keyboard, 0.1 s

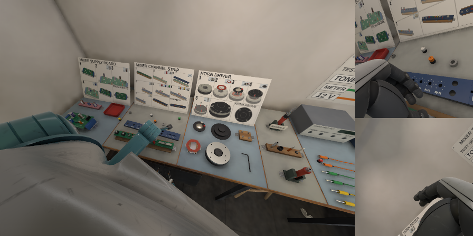R 478 193 83, -82 -10 57, 57 -3 82, 96, tips 15 -12 123, 21 106 124, 4 106 125. L -140 576 362, 8 99 6, 58 0 -82, 19, tips 15 -31 123, 24 -65 126, 6 -64 125. Base. Head 35 50. Camera 641, 0 76 65, 100 0 0

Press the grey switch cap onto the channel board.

L> r3 z4
